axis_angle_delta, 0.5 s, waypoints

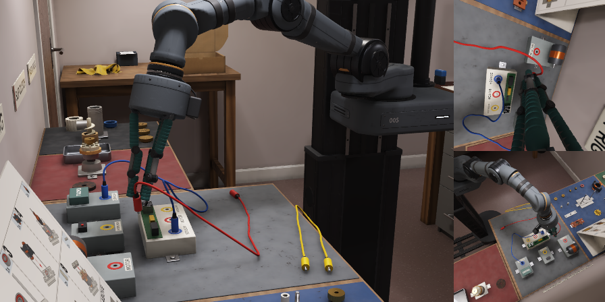R 424 -655 135, 24 -27 -93, 80 -49 35, 15. Base. Camera 1368 -727 487, -93 22 -29, 23 97 -1

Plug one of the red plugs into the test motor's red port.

position: 5.6 -4.1 -4.1; rotation: -0.26 -0.88 -0.41 18.0; gripper: 0.0
base: 0.0 0.0 0.0
